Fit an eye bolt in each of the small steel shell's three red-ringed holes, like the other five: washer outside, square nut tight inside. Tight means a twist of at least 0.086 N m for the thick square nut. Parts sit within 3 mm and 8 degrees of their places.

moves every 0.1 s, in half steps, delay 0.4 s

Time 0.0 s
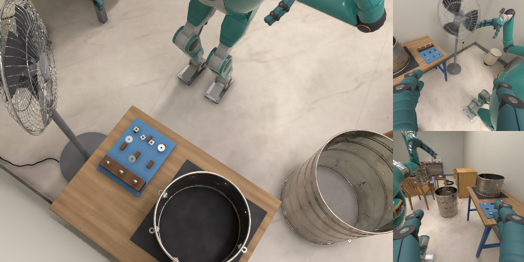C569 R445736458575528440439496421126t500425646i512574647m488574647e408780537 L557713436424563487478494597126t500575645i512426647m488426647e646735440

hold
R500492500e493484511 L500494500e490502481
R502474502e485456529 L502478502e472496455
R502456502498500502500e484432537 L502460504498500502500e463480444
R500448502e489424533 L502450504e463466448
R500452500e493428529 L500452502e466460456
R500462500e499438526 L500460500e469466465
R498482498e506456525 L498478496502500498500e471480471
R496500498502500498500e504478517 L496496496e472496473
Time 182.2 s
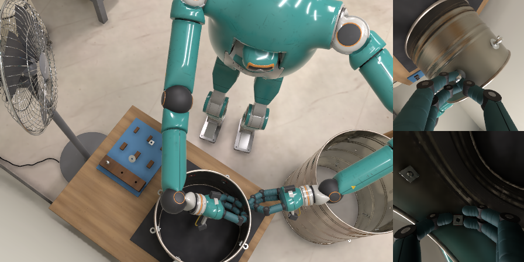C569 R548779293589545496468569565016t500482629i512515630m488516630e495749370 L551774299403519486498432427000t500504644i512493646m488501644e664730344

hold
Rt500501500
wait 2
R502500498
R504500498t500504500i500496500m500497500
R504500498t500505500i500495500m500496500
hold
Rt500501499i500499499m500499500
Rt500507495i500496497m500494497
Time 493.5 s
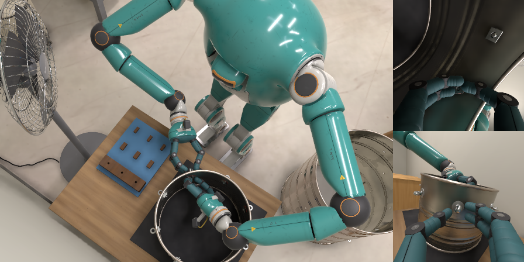C569 R507778327523499403413455480023t500480646i512520647m488519647e437745421 L506777319449540576442418504003t500513630i512500627m488487631e603724288

R498496500476500604500t500505500i500495500
R498496500478500598500t500505500i500495500m500495500e516454459
R500496500486502561500t500505500i500495500m500494500
Rt500505500i500495500m500495500
R500500500500500502500t500505500i500495500m500494500
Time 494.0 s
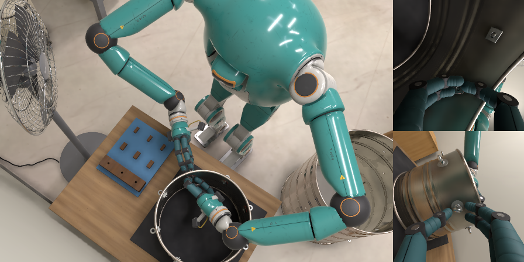C569 R506777327523499403479402496022t500480646i512519647m488518647e438734412 L506777319449540576442418504002t500513630i512500627m488487631e603723288

Rt500505500i500495500m500494500
Rt500505500i500495500m500494500
R500500500501500492500t500499500i500495500
R500502500510500457500t500502499i500499499m500499499
R502504500520500418500t500512494i500492496m500493496e489536531
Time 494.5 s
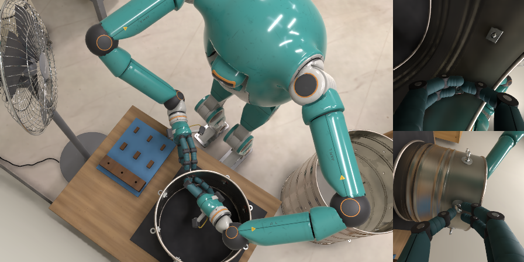C569 R505777327523500403526404506005t500489646i512511647m488510647e440728407 L506777319449540576442418504003t500513630i512500627m488487631e603724288

R504506500524500400500t500521489i500486493m500486493
R504506500524498398500t500517492i500487494m500489495e490550537
R504504502524498396500t500510496i500490496m500495498
R504500502524500396500t500511495i500487494m500495497e496548538
R504500502524500398500t500510495i500488494
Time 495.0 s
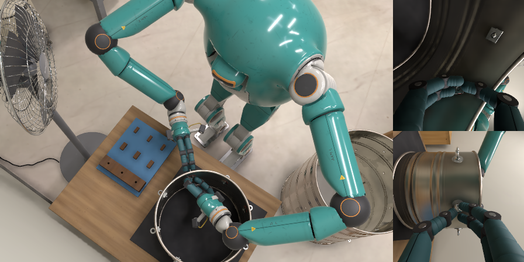C569 R506777327523500403494400499000t500491645i512508647m488504646e438732410 L506777319449540576442419504003t500513630i512500627m488487631e603724288

R506500503524500398500t500509495i500490495m500496498e502548538
R504500502524500396500
R504498502522500396500t500510495i500489495m500495498e508550539
R504498502524500396500t500509496i500490495m500496498
R504496502524500396500t500510496i500488495m500495498
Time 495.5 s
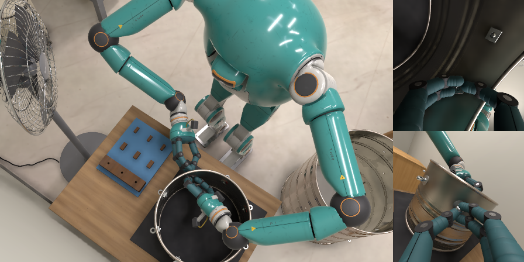C569 R507778327523500403411459479000t500494644i512508646m488500644e437748423 L506777319449540576442418504002t500513630i512500627m488487632e603724288

R502496502524500396500 Lt500490493i500501499m500513494
R502496502524500398500t500509496i500489495e520550538
R500496500524500396500m500496498
R500496500521500404500t500511494i500487494m500494497
R500496502514500439500t500510495
